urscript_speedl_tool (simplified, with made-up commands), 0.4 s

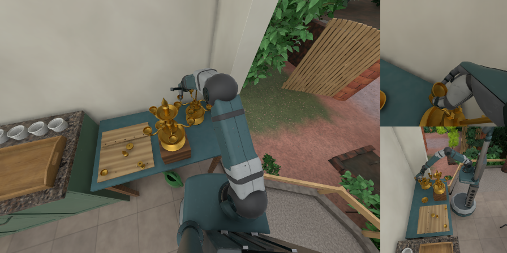R -72 641 696, -17 98 -2, -11 0 99, 23, tips 15 20 124, 15 72 125, 6 45 63. Base. Head 3 56. Camera 895, 0 83 56, 100 0 0

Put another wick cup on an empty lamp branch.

speedl(in_tool([-0.008, 0.001, 0.038, -0.03, 0.01, 0.02]), a=5)
rq_move(234)
set_thumb([0.000, 0.000, 0.000])
set_index([0.000, 0.000, 0.000])
set_middle([0.000, 0.000, 0.000])
set_base([0.000, 0.000, 0.000])
set_head([0.00, 0.00])
